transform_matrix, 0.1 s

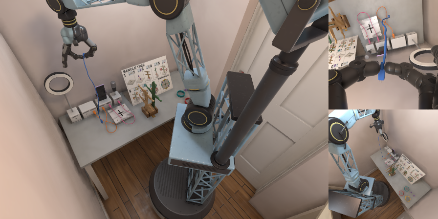R 697 -131 1357, -3 -8 -100, 89 46 -6, 6, tips 0 -17 157, 30 95 176, 0 12 160, -30 98 176. Camera 182 620 1902, 6 -66 -74, -98 -16 7
matrix: -0.463 0.886 -0.029 0.697 0.885 0.460 -0.077 -0.131 -0.055 -0.061 -0.997 1.357; gripper: 0.006; thumb: 0.000 -0.017 0.157; index: 0.030 0.095 0.176; middle: 0.000 0.012 0.160; ring: -0.030 0.098 0.176

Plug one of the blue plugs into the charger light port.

matrix: -0.591 0.807 -0.009 0.727 0.805 0.588 -0.078 -0.098 -0.058 -0.054 -0.997 1.340; gripper: 0.000; thumb: 0.000 -0.005 0.151; index: 0.030 0.094 0.177; middle: 0.000 -0.009 0.146
